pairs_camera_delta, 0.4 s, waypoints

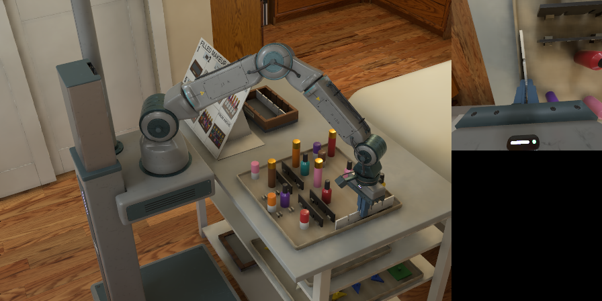R 403 179 1632, 5 81 59, -47 -50 73, 3. Camera 1161, -5 -81 -59

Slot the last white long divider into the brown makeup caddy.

position x=-7 y=-84 z=-52 rotation rx=+0.1 ry=-3.7 rz=-3.0 grip=-3
